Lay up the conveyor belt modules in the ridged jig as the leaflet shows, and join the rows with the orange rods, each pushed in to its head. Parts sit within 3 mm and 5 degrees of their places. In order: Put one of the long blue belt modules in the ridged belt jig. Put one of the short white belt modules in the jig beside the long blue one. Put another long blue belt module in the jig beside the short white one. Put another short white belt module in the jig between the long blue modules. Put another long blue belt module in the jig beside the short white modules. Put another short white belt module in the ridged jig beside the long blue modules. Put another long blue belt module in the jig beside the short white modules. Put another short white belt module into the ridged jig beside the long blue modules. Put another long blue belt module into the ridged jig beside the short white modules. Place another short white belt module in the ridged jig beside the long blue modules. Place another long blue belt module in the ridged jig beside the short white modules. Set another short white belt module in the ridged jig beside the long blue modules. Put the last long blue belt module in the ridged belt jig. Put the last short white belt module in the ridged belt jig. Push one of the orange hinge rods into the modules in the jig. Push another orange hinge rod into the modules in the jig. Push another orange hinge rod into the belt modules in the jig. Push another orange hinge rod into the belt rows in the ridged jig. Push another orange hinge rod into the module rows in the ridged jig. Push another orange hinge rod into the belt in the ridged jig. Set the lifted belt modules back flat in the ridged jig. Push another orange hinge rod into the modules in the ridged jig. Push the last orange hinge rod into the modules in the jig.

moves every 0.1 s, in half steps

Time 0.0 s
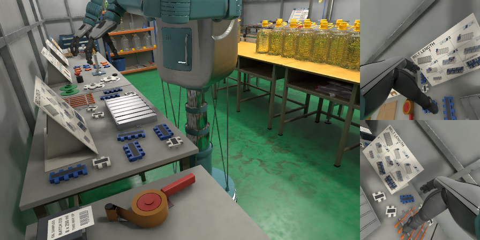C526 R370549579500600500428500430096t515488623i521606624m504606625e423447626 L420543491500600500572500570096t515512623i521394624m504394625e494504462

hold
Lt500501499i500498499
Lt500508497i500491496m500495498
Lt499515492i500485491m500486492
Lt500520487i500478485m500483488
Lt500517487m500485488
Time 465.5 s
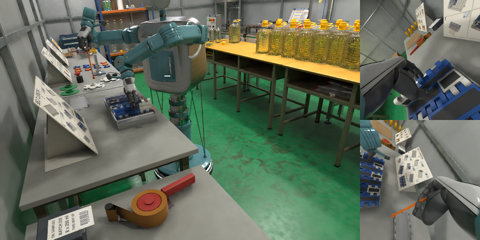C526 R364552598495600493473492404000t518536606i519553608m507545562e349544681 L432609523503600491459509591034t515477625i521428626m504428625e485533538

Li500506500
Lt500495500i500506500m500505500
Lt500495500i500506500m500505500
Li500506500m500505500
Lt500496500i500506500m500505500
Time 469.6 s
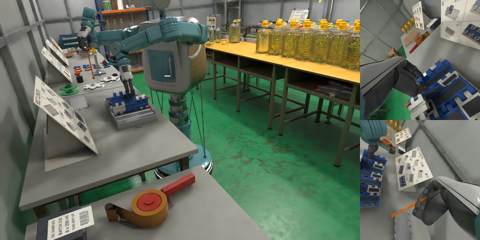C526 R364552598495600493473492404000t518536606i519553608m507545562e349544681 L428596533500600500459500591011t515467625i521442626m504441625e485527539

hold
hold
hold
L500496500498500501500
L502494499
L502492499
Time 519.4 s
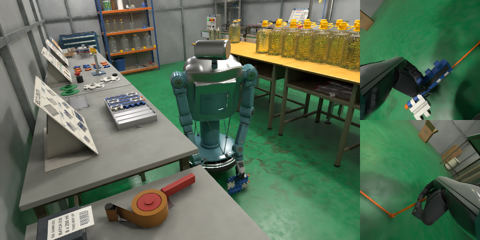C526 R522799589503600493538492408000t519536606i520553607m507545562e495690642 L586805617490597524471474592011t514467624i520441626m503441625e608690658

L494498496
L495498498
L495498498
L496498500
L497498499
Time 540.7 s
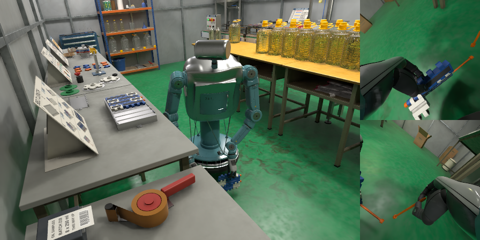C526 R512783587517598494537488408000t519536606i519553608m507545562e467687653 L569795611485596522473474593011t515467624i523442626m503441625e617689644

R497494499 L504492500
L503494501
R500498500
hold
hold
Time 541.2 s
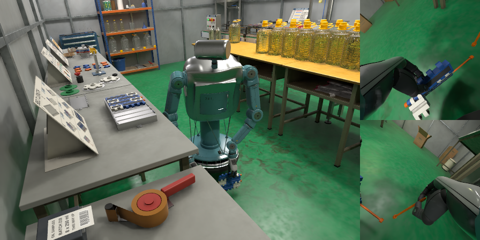C526 R512782587517598494537488408000t519536606i519553608m507545562e466686653 L570794611484596522473474593011t515467624i523442626m503441625e618689644

hold
hold
hold
R500498500 L499496498498500501500
R500492500 L499490498e500494509
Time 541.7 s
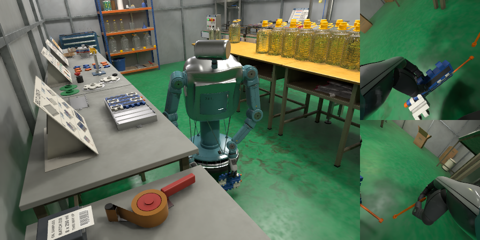C526 R512782587517598494537488408000t519536606i519553608m507545562e466686653 L570794611484596522473475593011t515467624i523442626m503441625e618689644

R499486498e497488499 L501484497e497488519
R501478497e499482498 L501476497e494480522
R499474498e500476500 L502470499e494474520
R500466500e501468502 L499464498e492466521
R500460500e501464502 L499458498e490462522
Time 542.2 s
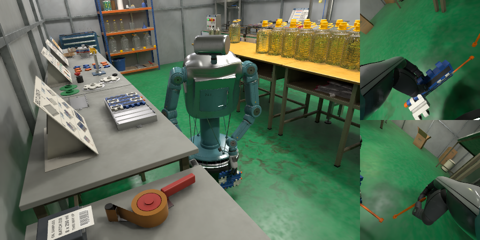C526 R512775586517598494537488408000t519536606i519553608m507545562e466681653 L570787611484596522473475593011t515467624i523442626m503441625e616683649

R500454500e497460503 L500452500t508468485i497524488m501509495e493458523
R500450500e495458504 L500446500498498501500e497456523
R502446499e494456507 L499444498e499456522
R502450499e496458506 L499448498500500500500e495456519
R500456500e499460503 L500454500t504468486i500526488m501506498e493458514
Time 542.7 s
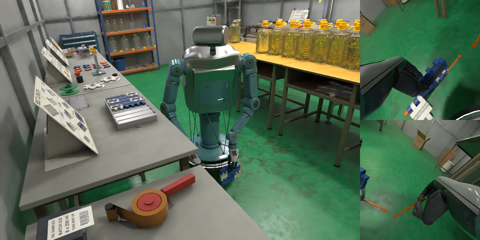C526 R512761586517598494537488408000t519536606i519553608m507545562e465669655 L570773610484596521473475593010t518467624i519441626m504443623e615672655

R498460501497500499500e500460500 L500458500e492458512
R500460500e500460500 L500456500e492458512
R500458500500500500500e500458500 L499454498e492458512
R500458500e502458499 L502456499e491458510
R499458498e502458499 L500456500e491456510
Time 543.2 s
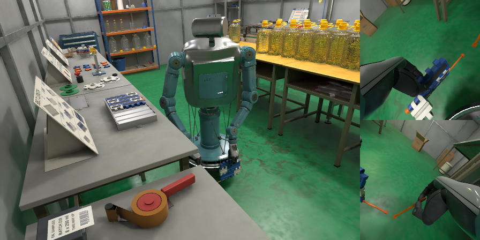C526 R512750586517598493537487408000t519536606i519553608m507545562e465658655 L571762610484596521473475593010t518467624i520441626m504443624e612661658

R500460500e502458499 L500456500e491456508
R500458500e500458500 L500454500t503468486m500507496e491456510
R500458500e502458499 L500456500e493456509
R500456500e500458500 L500454500e493458509
R501456502e500458500 L500456500e493456509
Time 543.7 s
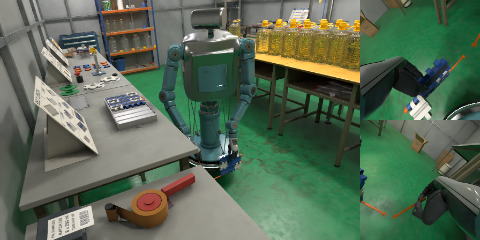C526 R512738586517598493537487408000t519536606i519553608m507545562e465647655 L570750610484596521473475593010t517467624i520441626m504443624e610649660

R500458500e502456499 L500456500e492456508
R500462500e504456498 L500456500e490456507
R501458502e502456499 L500454500t503468486m501506497e492456508
R501456502e500456500 L500456500e492456508
R498458501e502456499 L500456500e492456506
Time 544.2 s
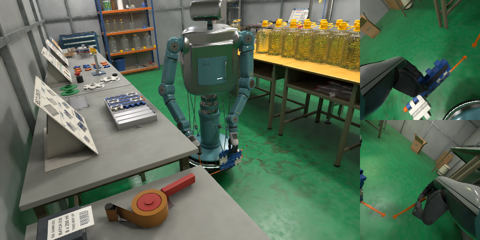C526 R512727586517598493537487408000t519536606i519553608m507545562e466635655 L570739610484596521473475593011t516467624i520441626m504442624e607637662

R500458500e502456499 L500454500e492456508
R500458500e502456499 L500454500e493456505
R500456500e502456499 L500456500e493456505
R500458500e502456499 L500456500e491456504
R500458500e502456499 L500454500e492456506
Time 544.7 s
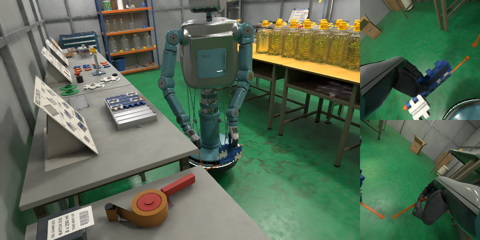C526 R512716586517598493537487408000t519536606i519553608m507545562e466623655 L570728611484596521473475593011t515467624i520441626m504442624e604625664

R501456502e502456499 L500454500e493456505
R501458502e502456499 L500454500e493456505
R498460501e503456497 L500456500e491456504
R500460500e503456497 L500458500e490456502
R501460502e504456498 L498458501e490456502
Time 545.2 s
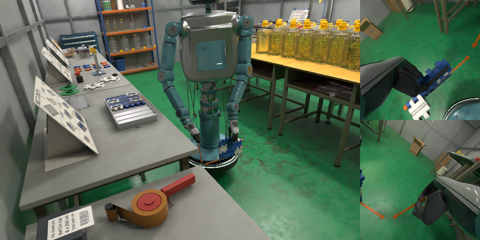C526 R512705586517598493537487408000t519536606i519553608m507545562e467611655 L570717611484596521473475593011t515467624i520441626m504442624e602613665

R500458500e504456498 L500458500e493456503
R500458500502500499500e504456498 L500456500e493456503
R500458500e501456497 L500456500e493456503
R500458500e501456497 L498456501e493456503
R498460501e504456498 L500456500502500499500e491456504
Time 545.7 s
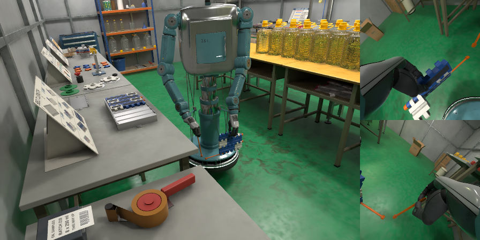C526 R512693586517598494537488408000t519536606i519553608m507545562e468599654 L570706611484596521473475593011t515467624i520441626m504442624e599601665

R499462503e504456498 L500458500e490456502
R501464502501500502500e507456495 L500462500e488456498
R501470502e511456491 L500466500e484452489
R500474500e515460489 L499472498e482454484
R500482500e508474494 L500480500e484468489
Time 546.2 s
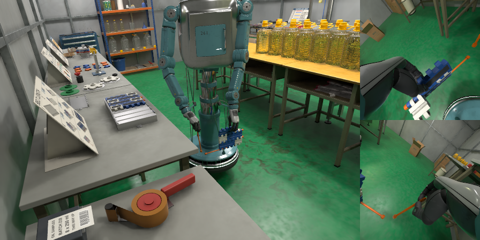C526 R512686587517598494537488408000t519536606i519553608m507545562e470588652 L570697611484596522473475593011t515467624i520441626m504442624e595589663

R500490500e501488497 L500488500e492486497
Le498498501
R500498500
hold
L500498500
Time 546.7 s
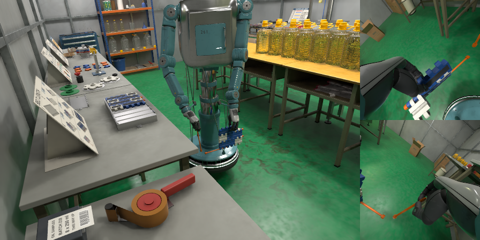C526 R512685587517598494537488408000t519536606i519553608m507545562e471586652 L570696611484596522473475593011t515467624i520441626m504442624e594587663

hold
Rt500504497
hold
hold
hold
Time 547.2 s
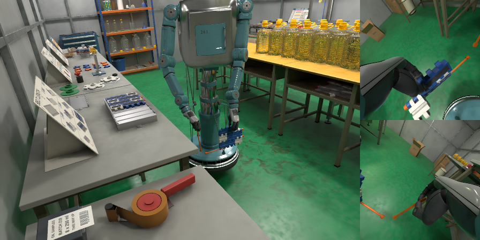C526 R512685587517598494537488408000t518536606i519553608m507545562e471586652 L570696611484596522473475593011t515467624i520441626m504442624e594587663

hold
hold
R500494500 L500494496
R499490498 L500488496
R498482496 L501478493e528508518
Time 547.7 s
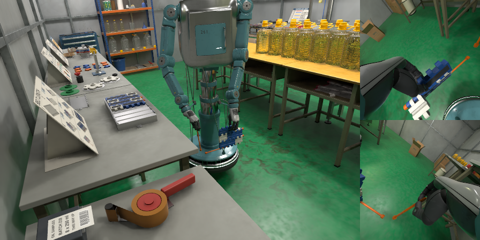C526 R512683586516598494537488408000t518536606i519553608m507545562e470586653 L570695611484596522472475593011t515467624i520441626m504442624e595587664

R500474496 L503468492e536510523
R502464495 L503456488501502502500t503468486m500507497e541510528
R503454492500502500500 L504446485
R500446491500504500500 L504440485500504500500
R500444491500504500500 L505440482500504500500
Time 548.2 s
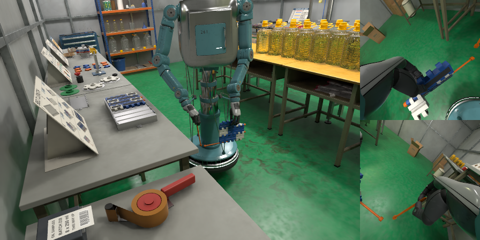C526 R512672584516598494535488407000t518536606i519553608m507545562e461585656 L572682607485596522474475593011t513467624i520442626m504441625e605589671

R502444490501504502500 L505440482500504500500
R502446490501504502500 L505440482501504502500
R500446491499504503500 L505440482501504502500t507468486
R500444491499504503500 L506438480500504500500
R502444490499504503500 L505438481500504500500
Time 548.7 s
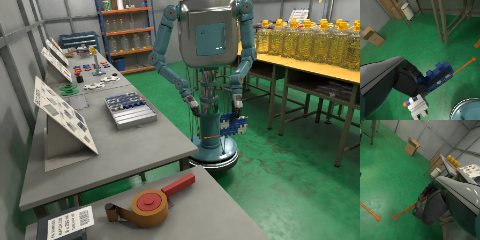C526 R512657582514599493532489406000t518536606i519553608m507545562e454583658 L573667603485596523478475594011t513467624i520442626m504441625e612589674

R502446490500504500500 L505440482500504500500e525496491
R500446491500506500500 L505440482500504500500
R502444488501506502500 L507440482502504499500
R502446490501504502500 L505440482502504499500
R502446488499504503500 L505440482501504502500
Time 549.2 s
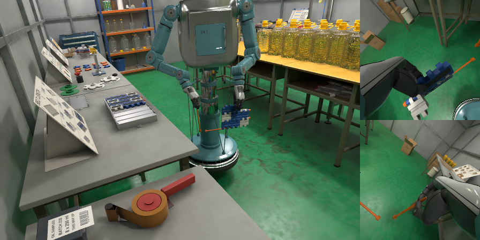C526 R513643579513599493528489405000t518536606i519553608m507545562e451581658 L575653599486596523481474595011t513467624i520442626m504441625e617588671

R500446491499504503500 L505438482501504502500
R502444490501504502500e489490485 L505438482500504500500
R502444490501504502500e490490482 L507440482500504500500
R502446488499506503500e494492485 L507440482500504500500
R502446490 L505440482502504499500t508468486
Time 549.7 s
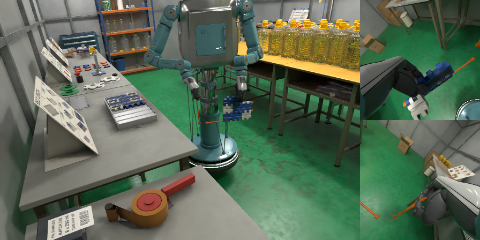C526 R513627576510599491523489403000t518536606i519553608m507545562e449579654 L576636594487596524485474596011t513467624i520442626m504441625e620587667

R502444490501504502500 L505440482502504499500
R500446491501504502500t500504499 L505440482500506500500
R500444489501506502500 L505438482
R500444491501506502500 L505438482501504502500
R502446490501504502500 L505440482501504502500
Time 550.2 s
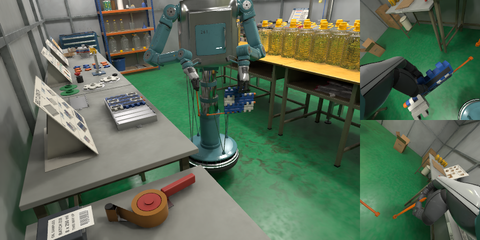C526 R513612574508599492519490402000t518536606i519553608m507545562e449577650 L578620589487596524489474596011t514467624i520442626m504441625e622584661

R502446490499504503500 L505440482500504500500
R502444490499504503500 L505440482502504499500
R502444490501504502500 L505438482502504499500e507482462
R502446490501504502500 L505438482500504500500
R500446491501506502500 L505440482500504500500
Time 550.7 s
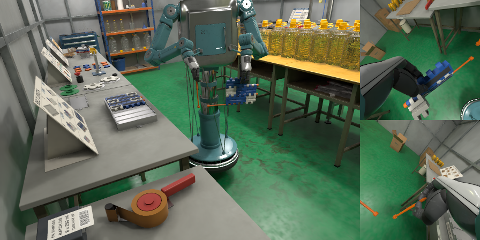C526 R514598571506599491516490402000t518536606i519553608m507545562e451575643 L579605584488596525493474596011t514467624i520442626m504441625e623580652

R500444491501506502500 L505440482500504500500
R502444490501504502500 L505438482500506500500
R502444490501504502500 L505438482
R502446490501504502500 L505440482501504502500
R502446488499504503500 L505440482503504501500
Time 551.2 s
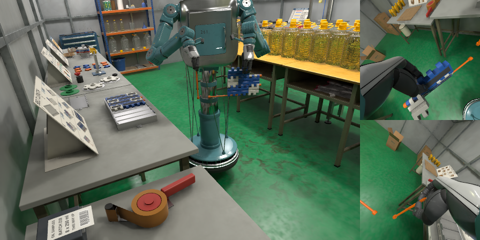C526 R514583569504600491511491401000t518536606i519553608m507545562e455572634 L581589580489596525497474597011t514467624i520442626m504441625e622575643

R500444489499504503500 L505440482502504499500
R500444491501504502500e514474461 L505438482500504500500e509464461
R503446492501504502500 L506440484e520458461
R503452492 L507444486500502500500e523454464
R499462494 L505454487e521458469
